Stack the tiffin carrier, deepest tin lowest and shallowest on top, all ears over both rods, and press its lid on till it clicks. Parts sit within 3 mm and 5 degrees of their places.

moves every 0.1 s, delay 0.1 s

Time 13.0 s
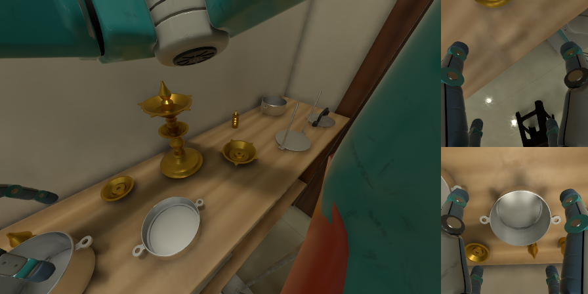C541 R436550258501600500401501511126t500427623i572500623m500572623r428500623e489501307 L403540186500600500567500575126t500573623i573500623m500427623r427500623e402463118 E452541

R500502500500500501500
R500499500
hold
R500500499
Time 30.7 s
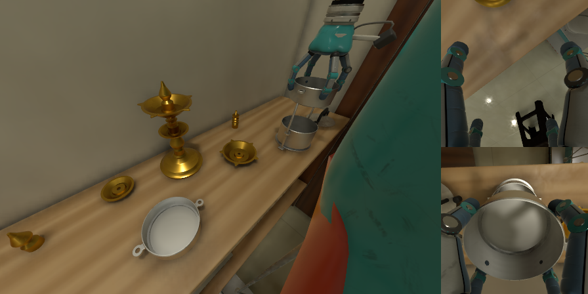C541 R560539350501600500400501507103t500440624i558500623m500557624r442500624e606437321 L403541186500600500567500575126t500573623i573500623m500427623r427500623e402463118 E452541

R501515499501499500500
R500513500
R500515500
R501521500
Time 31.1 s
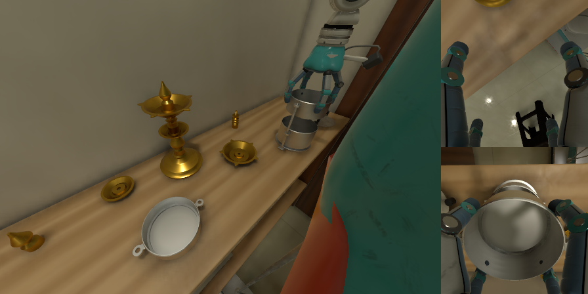C541 R560546350500600501400500506103t500440624i558500623m500557624r442500624e605441325 L403541186500600500567500575126t500573623i573500623m500427623r427500623e402463118 E452541

R501524500
R500520499
R500512499
R500505499
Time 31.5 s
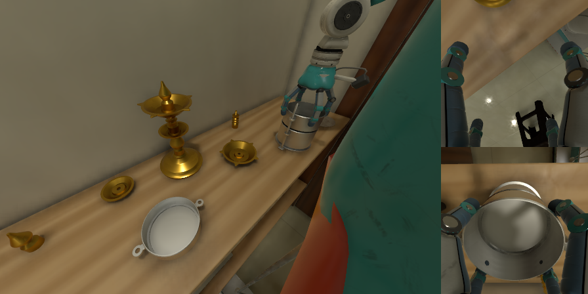C541 R560555350500600501400500506103t500440624i558500623m500557624r442500623e604447330 L403541186500600500567500575126t500573623i573500623m500427623r427500623e402463118 E452541

hold
hold
Rt500504501i490500501m500492501r510500501
Rt500499500i500500501m500500501r501500500
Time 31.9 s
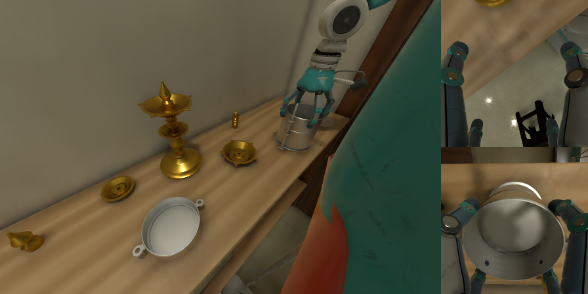C541 R560555350501600501400500506103t500440624i558500623m500557624r442500623e604447330 L403541186500600500567500575126t500573623i573500623m500427623r427500623e402463118 E452541

Rt500498500i502500500m500501500r499500500
Rt500497500i503500500m500502500r497500500
Rt500496500i503500500m500503500r497500500
Rt500493499i508500500m500508500r492500500
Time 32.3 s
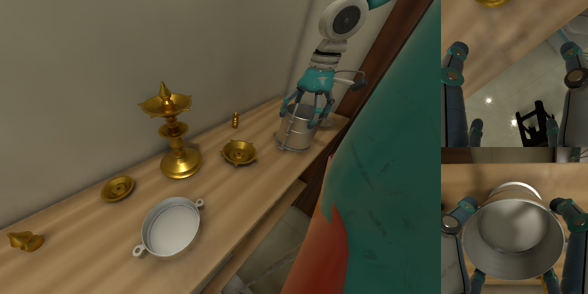C541 R560556350500600501400500506109t500437624i561500624m500559624r439500623e604447330 L403541186500600500567500575126t500573623i573500623m500427623r427500623e402463118 E452541

R501499500t500491500i512500500m500513500r488500500
Rt500493499m500511499r490500500
hold
hold
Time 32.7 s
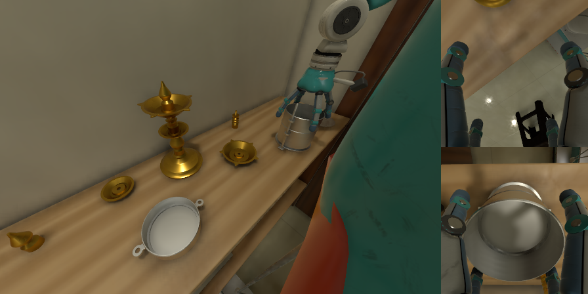C541 R560556350500600501400500506126t500428624i573500623m500572624r427500623e604447330 L403541186500600500567500575126t500573623i573500623m500427623r427500623e402463118 E452541

R500494500
R500486500
R498474500
R496462499
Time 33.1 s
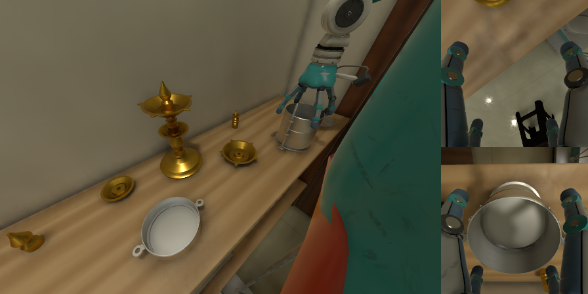C541 R560550350500600501400500506126t500428623i573500623m500572623r427500623e604443327 L403541186500600500567500575126t500573623i573500623m500427623r427500623e402463118 E452541

R491456496e508481480
R483454493
R474459490
R465468486
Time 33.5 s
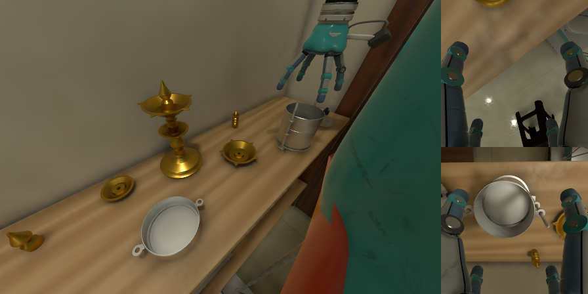C541 R554532348501600501400501506126t500428623i573500623m500572623r427500623e607437321 L403540186500600500567500575126t500573623i573500623m500427623r427500623e402463118 E452541

R458478484
R454486483499500500500
R452492481
R452496480
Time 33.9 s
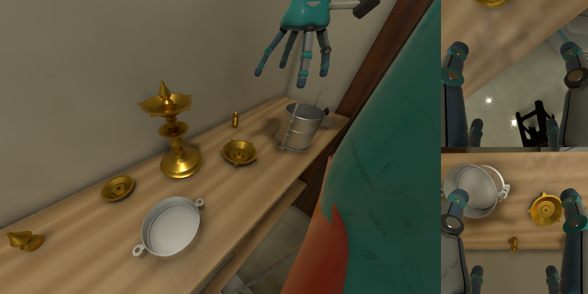C541 R533524339501600500400501506126t500428623i573500623m500572623r427500623e601445331 L403540186500600500567500575126t500573623i573500623m500427623r427500623e402462118 E452541

R453497478
R454496476
R456496472500499500500e451529530
R458497469e447523525
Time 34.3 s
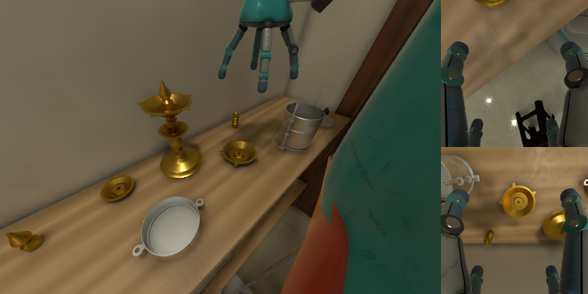C541 R515523330501600500400501506126t500428623i573500623m500572623r427500623e588457343 L403540186500600500567500575126t500573623i573500623m500427623r427500623e402462118 E452541

R460498466
R463498464
R466498462
R468499459
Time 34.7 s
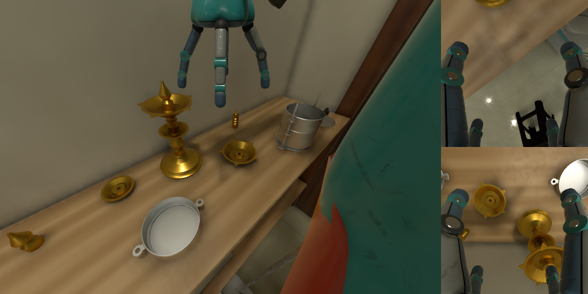C541 R496522312501600500400501505126t500428623i573500623m500572623r427500623e556469353 L403541186500600500567500575126t500573623i573500623m500427623r427500623e402463118 E452541

R471499457
R473500455
R475504455
R477512457
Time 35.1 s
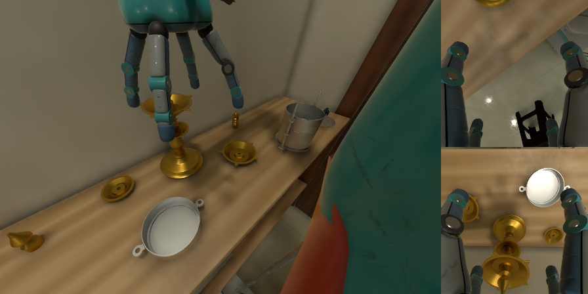C541 R484523292501600500400501505126t500428623i573500623m500572623r427500623e529475349 L403541186500600500567500575126t500573623i573500623m500427623r427500623e402463118 E452541

R481523462
R485534470500499501500
R490542480
R495547489
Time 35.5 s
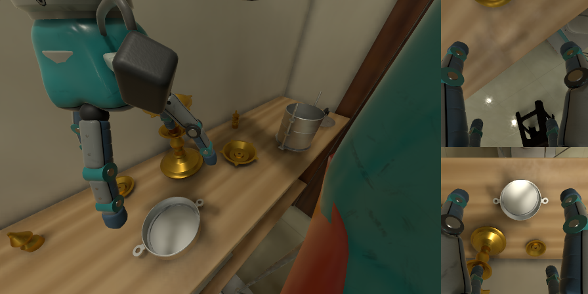C541 R477538279501600500400501505126t500428623i573500623m500573623r427500623e515486341 L403541186500600500567500575126t500573623i573500623m500427623r427500623e402463118 E452541

R499548495
R501545498
R501537499
R501526500
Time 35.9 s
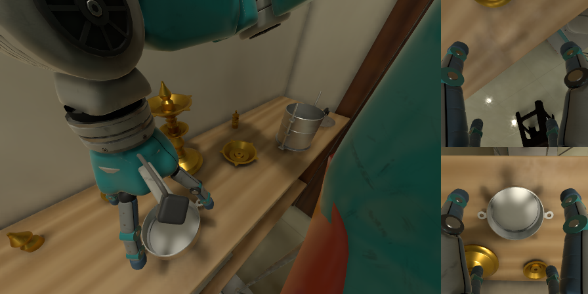C541 R476556278501600500400501505126t500428623i573500623m500572623r427500623e516496338 L403541186500600500567500575126t500573623i573500623m500427623r427500623e402463118 E452541

R501515500
hold
hold
R500498500
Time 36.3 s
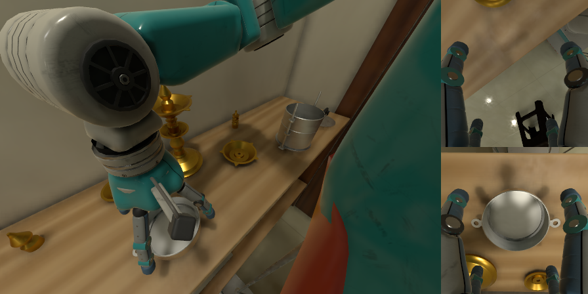C541 R477562278500600500400500505126t500428623i573500623m500572623r427500623e517500337 L403541186500600500567500575126t500573623i573500623m500427623r427500623e402463118 E452541

hold
hold
R499507500
R498516501
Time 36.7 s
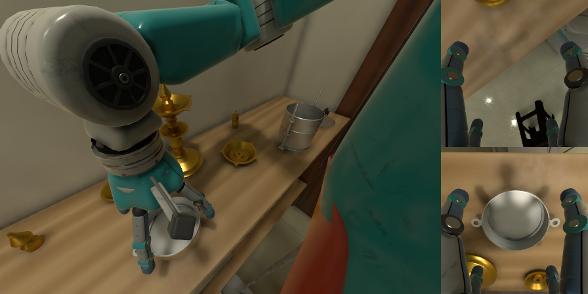C541 R476562278500600500400500505126t500428623i573500623m500573623r427500623e517500337 L403541186500600500567500575126t500573623i573500623m500427623r427500623e402463118 E452541

R499523501501499500500e500509496
R500528500e501511495
R500524500
R500516500
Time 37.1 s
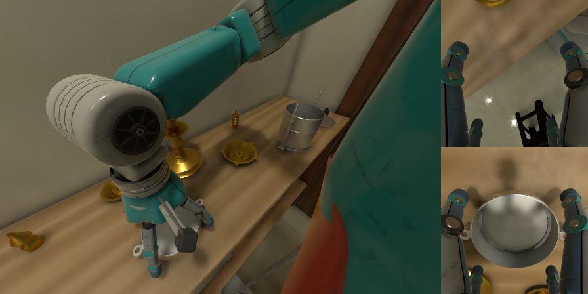C541 R476573278501600500400501504126t500428623i573500623m500572623r427500623e518504335 L403540186500600500567500575126t500573623i573500623m500427623r427500623e402463118 E452541

R501508500
hold
hold
hold
Rt500509500i491500500m500492500r508500500
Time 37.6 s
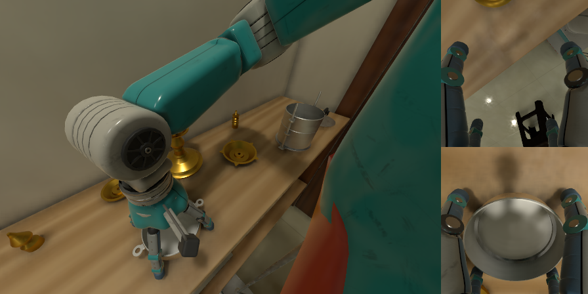C541 R476576278500600500400500504126t500428623i573500623m500572623r427500623e518507334 L403541186500600500567500575126t500573623i573500623m500427623r427500623e402463118 E452541

Rt500512500i488500500m500488500r512500500
Rt500512500m500489500
Rt500508499i491500499m500490499r510500499
Rt500506499i491500499m500491499r509500499
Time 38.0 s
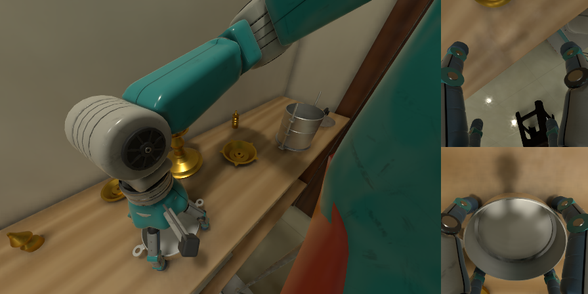C541 R476576278500600500400500504106t500440623i561500624m500560623r440500623e518507334 L403541186500600500567500575126t500573623i573500623m500427623r427500623e402463118 E452541

Rt500499501i501500500m500501500r504500500
R500499499t500497501i496500501m500496501r503500501
Rt500503502i488500502m500488502r510500502
Rt500509501i480500501m500480501r518500501
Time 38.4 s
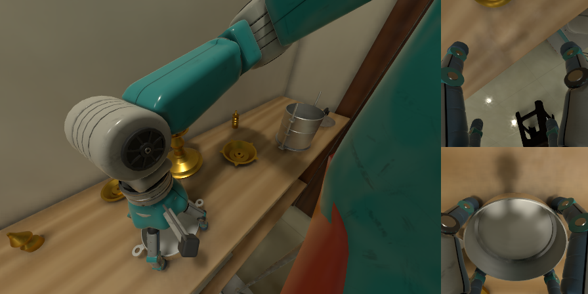C541 R476576278500600500400500504107t500439624i561500623m500559623r442500623e518507334 L403541186500600500567500575126t500573623i573500623m500427623r427500623e402463118 E452541

Rt500511501i480500500m500481500r519500500
R501494500t500510501i480500501
R501485500
R500472500
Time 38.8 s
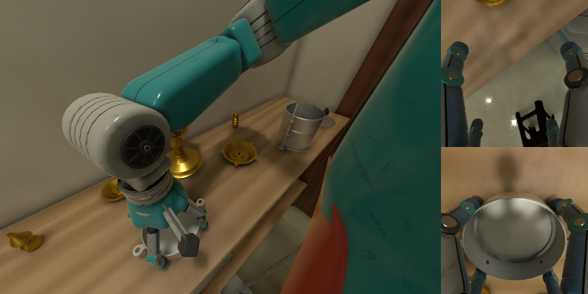C541 R476574278500600501400500504103t500440624i559500623m500556624r443500624e518505335 L403541186500600500567500575126t500573623i573500623m500427623r427500623e402463118 E452541

R500459499
R499450499
R499446500500501500500
R500444500
